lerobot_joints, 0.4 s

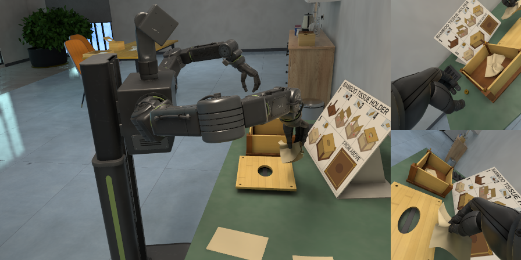R joints 118 56 -116 113 103 -46 1, 495 -153 144, -1 0 -100, 61 79 -1, 0, tips 12 32 105, 19 40 105, 2 40 106, -11 38 102, -23 40 92. L joints -25 99 42 121 96 -64 16, 448 309 206, 0 -1 -100, -92 39 0, 20, tips 12 -23 104, 18 -55 106, 3 -56 106, -11 -56 102, -23 -58 92. Torso joints 595. Base. Camera 191 -1106 592, 0 93 -37, 100 -3 -6
{"right_j1.pos": 117.8, "right_j2.pos": 56.0, "right_j3.pos": -115.7, "right_j4.pos": 113.2, "right_j5.pos": 102.7, "right_j6.pos": -45.5, "right_j7.pos": 0.9, "right_grip.pos": 0, "right_thumb_x.pos": 11.6, "right_thumb_y.pos": 32.4, "right_thumb_z.pos": 105.4, "right_index_x.pos": 18.8, "right_index_y.pos": 40.5, "right_index_z.pos": 105.0, "right_middle_x.pos": 1.7, "right_middle_y.pos": 40.0, "right_middle_z.pos": 106.0, "right_ring_x.pos": -10.8, "right_ring_y.pos": 37.9, "right_ring_z.pos": 102.4, "right_little_x.pos": -23.3, "right_little_y.pos": 39.9, "right_little_z.pos": 92.1, "left_j1.pos": -25.3, "left_j2.pos": 98.8, "left_j3.pos": 42.1, "left_j4.pos": 121.2, "left_j5.pos": 95.9, "left_j6.pos": -63.7, "left_j7.pos": 16.3, "left_grip.pos": 25, "left_thumb_x.pos": 12.2, "left_thumb_y.pos": -22.8, "left_thumb_z.pos": 104.3, "left_index_x.pos": 17.8, "left_index_y.pos": -55.4, "left_index_z.pos": 105.6, "left_middle_x.pos": 3.1, "left_middle_y.pos": -55.6, "left_middle_z.pos": 105.6, "left_ring_x.pos": -10.7, "left_ring_y.pos": -55.9, "left_ring_z.pos": 101.9, "left_little_x.pos": -23.3, "left_little_y.pos": -57.8, "left_little_z.pos": 92.1, "t1.pos": 595.3, "forward.pos": 0.0, "left.pos": 0.0, "turn_left.pos": 0.0}

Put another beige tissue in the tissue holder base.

{"right_j1.pos": 116.3, "right_j2.pos": 36.1, "right_j3.pos": -112.1, "right_j4.pos": 107.2, "right_j5.pos": 101.4, "right_j6.pos": -42.0, "right_j7.pos": 12.0, "right_grip.pos": 0, "right_thumb_x.pos": 15.1, "right_thumb_y.pos": 58.1, "right_thumb_z.pos": 94.1, "right_index_x.pos": 15.9, "right_index_y.pos": 27.8, "right_index_z.pos": 99.4, "right_middle_x.pos": 3.9, "right_middle_y.pos": 33.0, "right_middle_z.pos": 101.4, "right_ring_x.pos": -10.8, "right_ring_y.pos": 37.9, "right_ring_z.pos": 102.4, "right_little_x.pos": -23.1, "right_little_y.pos": 40.7, "right_little_z.pos": 92.1, "left_j1.pos": -25.3, "left_j2.pos": 98.7, "left_j3.pos": 42.1, "left_j4.pos": 121.3, "left_j5.pos": 96.0, "left_j6.pos": -63.7, "left_j7.pos": 16.3, "left_grip.pos": 25, "left_thumb_x.pos": 12.4, "left_thumb_y.pos": -23.2, "left_thumb_z.pos": 105.1, "left_index_x.pos": 17.8, "left_index_y.pos": -55.2, "left_index_z.pos": 105.5, "left_middle_x.pos": 3.1, "left_middle_y.pos": -55.6, "left_middle_z.pos": 105.9, "left_ring_x.pos": -10.7, "left_ring_y.pos": -55.9, "left_ring_z.pos": 101.9, "left_little_x.pos": -23.2, "left_little_y.pos": -58.0, "left_little_z.pos": 92.1, "t1.pos": 595.2, "forward.pos": 0.0, "left.pos": 0.0, "turn_left.pos": 0.0}
